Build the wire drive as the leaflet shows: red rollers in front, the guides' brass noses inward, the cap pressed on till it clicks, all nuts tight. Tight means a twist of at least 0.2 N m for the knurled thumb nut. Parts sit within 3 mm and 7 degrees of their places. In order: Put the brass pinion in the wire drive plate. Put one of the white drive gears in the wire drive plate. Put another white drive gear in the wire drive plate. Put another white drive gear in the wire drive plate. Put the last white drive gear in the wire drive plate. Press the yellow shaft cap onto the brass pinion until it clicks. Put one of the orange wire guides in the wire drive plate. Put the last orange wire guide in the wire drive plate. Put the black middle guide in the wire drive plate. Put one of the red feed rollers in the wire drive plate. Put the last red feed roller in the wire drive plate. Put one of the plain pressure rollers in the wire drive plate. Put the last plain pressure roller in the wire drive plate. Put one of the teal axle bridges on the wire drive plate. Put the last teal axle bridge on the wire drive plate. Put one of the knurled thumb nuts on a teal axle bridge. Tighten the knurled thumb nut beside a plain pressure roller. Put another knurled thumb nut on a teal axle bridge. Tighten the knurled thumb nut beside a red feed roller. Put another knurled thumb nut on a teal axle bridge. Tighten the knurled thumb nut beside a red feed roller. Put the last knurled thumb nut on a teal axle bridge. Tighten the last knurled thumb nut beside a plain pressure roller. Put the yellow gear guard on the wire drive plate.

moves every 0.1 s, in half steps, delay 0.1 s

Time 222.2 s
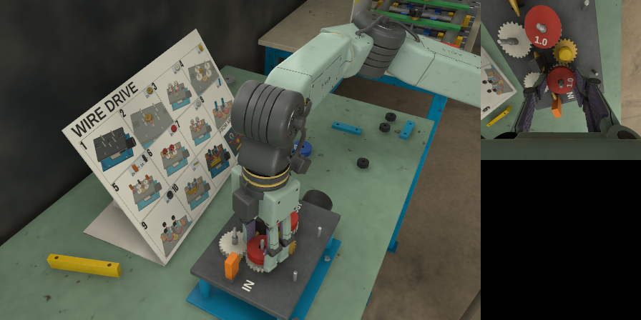C540 R509636356500600500567500426047e559587430

hold
hold
R500502500500500500510
R500502500500500500507
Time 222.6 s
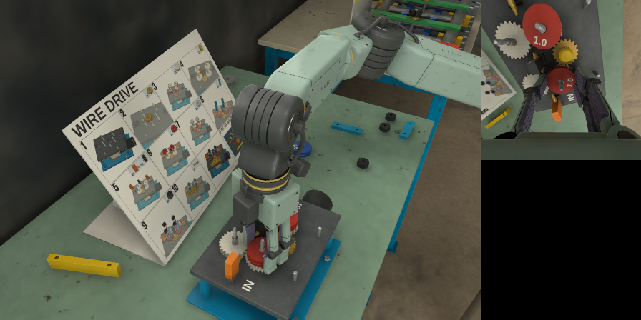C540 R509637356500600500567500426048e559588430

hold
hold
hold
hold
R500476500
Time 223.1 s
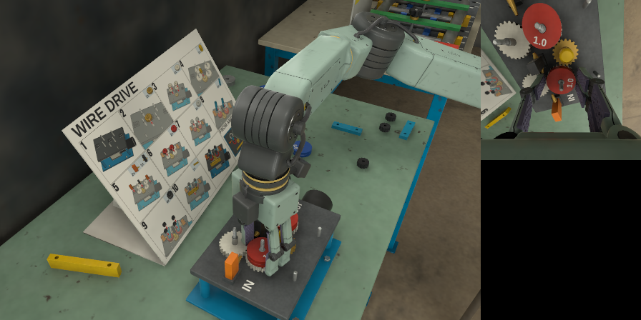C540 R509637356500600500567500426054e559588430

R500450500
R502432500500504500500
R501430504500508500515
R503438534500516500500
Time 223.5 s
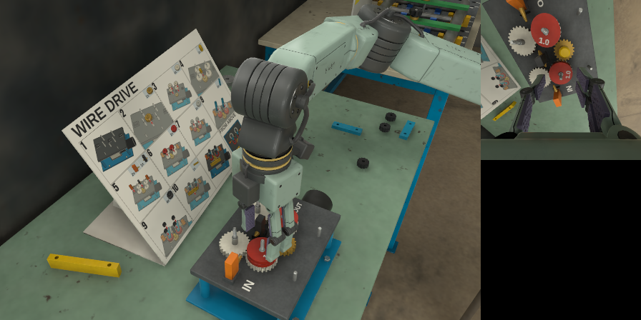C540 R509625356500600500565500424054e561582428

R505452566500526500500
R507480598500530500500e529478582
R510508612500528500500
R510522620500526500500
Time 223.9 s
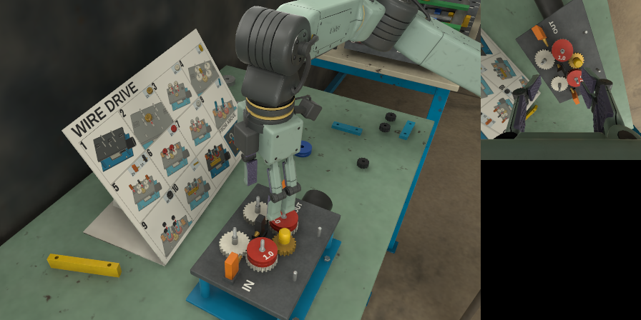C540 R510619372499600500551500414069e565578438

R510522620500526498500
R510522622500528498500
R512522622500528498500
R512522622502526500500
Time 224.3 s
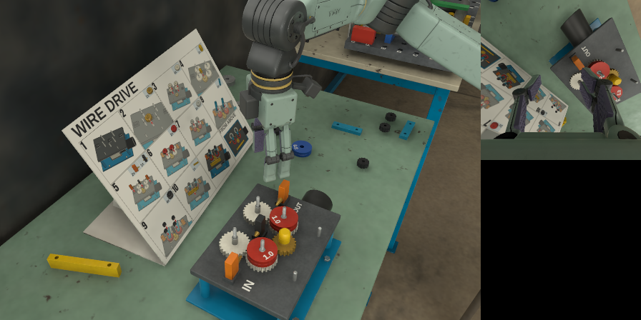C540 R513624401499600499530500405069e576580464

R510522622502526500500
R509522618500526498500e556504564
R510522620500528498500e557506560
R511520618502526500500
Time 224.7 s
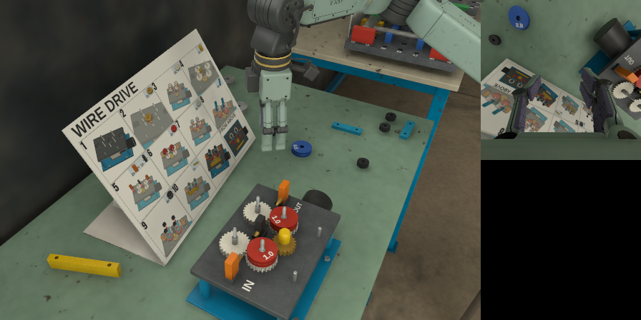C540 R515629427500600499511499401069e588581479

R511522618502526500500
R510522620502526500500
R510520620500526500500
R507520619500524500500
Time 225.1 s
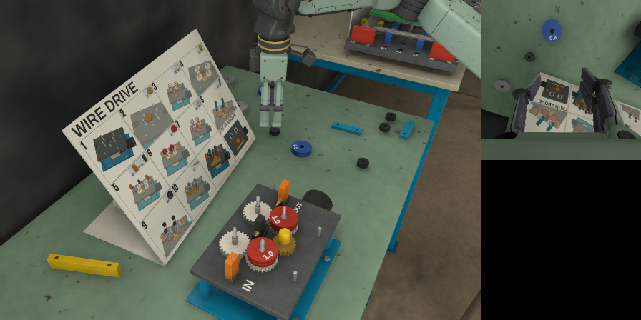C540 R518633453499600500491500400069e600585489

R502522620500524500500
R491524620502526500500
R480524616502528500500
R457524602502532500500
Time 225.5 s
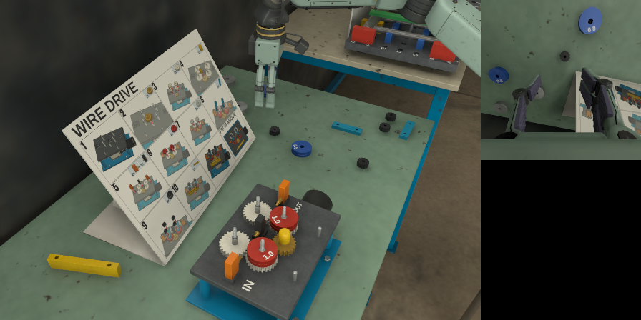C540 R516638478500600500472500404069e605589493

R435526593502534500500
R424538570502532500500
R430552549502530502500
R454554526502522502500
